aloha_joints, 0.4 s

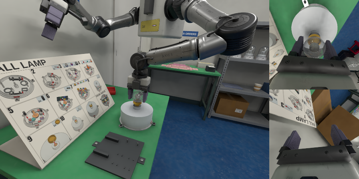R joints 67 -12 -49 55 49 -69 41, 661 185 403, 35 55 -76, -24 83 50, 94. L joints 35 64 -73 118 53 -72 96, 347 319 128, 0 0 -100, -64 77 0, 60. Torso joints 561. Base. Camera 655 778 380, -49 -79 -36, -86 51 7
[0.607, 1.116, -1.270, 2.055, 0.933, -1.259, 1.668, 0.64, 1.171, -0.202, -0.852, 0.964, 0.847, -1.205, 0.723, 1.00, 0.561, 0.000, 0.000, 0.000]

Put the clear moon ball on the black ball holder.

[0.615, 1.126, -1.264, 2.069, 0.945, -1.270, 1.668, 0.59, 1.171, -0.203, -0.851, 0.963, 0.847, -1.205, 0.723, 1.00, 0.561, 0.000, 0.000, 0.000]
